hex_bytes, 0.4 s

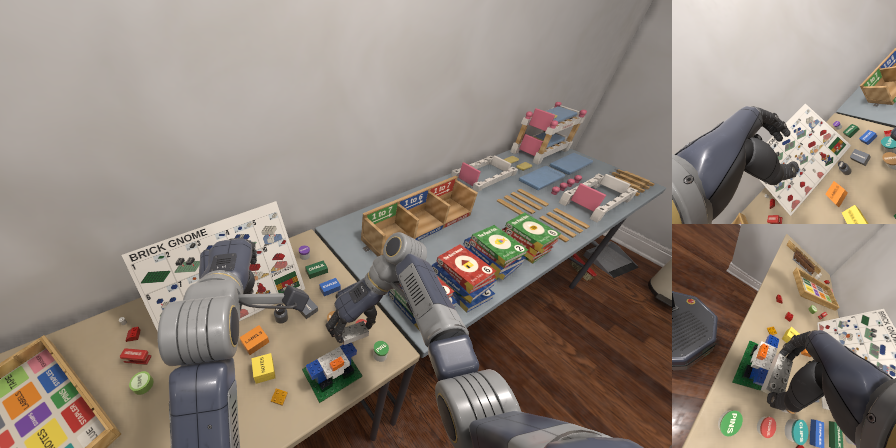R 41 687 418, 0 100 0, -94 0 -35, 59, tips 14 9 124, 24 82 125, 6 83 125, -10 43 56, -22 41 51. L -158 448 382, -6 90 43, 14 44 -89, 42, tips 15 -18 124, 24 -75 126, 6 -75 125, -10 -40 66, -21 -39 59. Base. Camera 852, 0 65 76, 100 0 0

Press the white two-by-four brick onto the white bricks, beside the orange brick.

7FB84280B7FF8017C78AE8008008008008008008008008008008008008008008007F98008018008008009088008008008008008008008008008008008008008008008007FB7FF
